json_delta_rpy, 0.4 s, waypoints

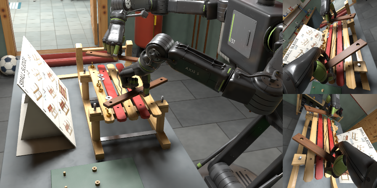R 552 -143 190, 0 -1 -100, 45 89 -1, 12, tips 18 28 107, 18 65 108, 7 45 62, -10 42 56, -22 42 51. L 548 150 192, -1 0 -100, -47 88 0, 12, tips 18 -28 107, 18 -64 108, 6 -45 63, -10 -42 56, -22 -42 51. Base. Camera 791 1019 703, -25 -83 -49, -96 26 4

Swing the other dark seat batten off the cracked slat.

{"right": {"position": {"x": -14.5, "y": -5.6, "z": 0.5}, "rotation": {"roll": 0.0, "pitch": -0.2, "yaw": -17.0}, "grip": 0.00, "thumb": {"thumb_x": 0.9, "thumb_y": 8.7, "thumb_z": -3.8}, "index": {"index_x": 1.8, "index_y": -9.6, "index_z": -4.2}, "middle": {"middle_x": 0.0, "middle_y": 0.0, "middle_z": -0.1}, "ring": {"ring_x": -0.2, "ring_y": 0.2, "ring_z": -0.3}, "little": {"little_x": 0.7, "little_y": -0.9, "little_z": 0.6}}, "left": {"position": {"x": -14.8, "y": 4.9, "z": -0.4}, "rotation": {"roll": 0.0, "pitch": 0.0, "yaw": 16.6}, "grip": 0.00, "thumb": {"thumb_x": 0.4, "thumb_y": -8.7, "thumb_z": -3.9}, "index": {"index_x": 2.0, "index_y": 9.7, "index_z": -4.0}, "middle": {"middle_x": 0.0, "middle_y": 0.0, "middle_z": -0.1}, "ring": {"ring_x": -0.5, "ring_y": 0.5, "ring_z": 0.7}, "little": {"little_x": 0.4, "little_y": 0.0, "little_z": -0.1}}, "base": {"forward": 0.1, "left": 0.0, "turn_left": 0.0}}
